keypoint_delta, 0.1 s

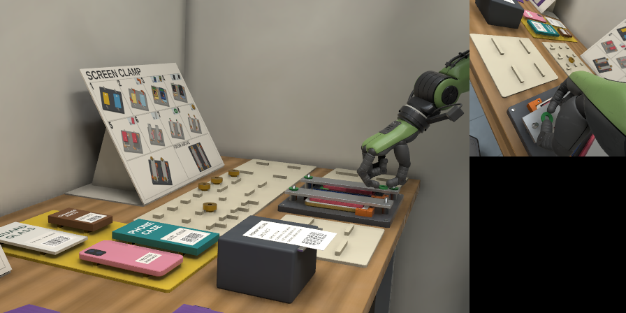R 300 287 1124, 1 100 -2, -99 0 -16, 6, tips 18 32 106, 18 61 108, 7 44 64, -10 42 57. Base. Camera 345, 1 20 98, 100 -4 0

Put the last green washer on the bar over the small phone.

R507507494495500499506500501t500502499i500497498m500500500r500499501 B500500500
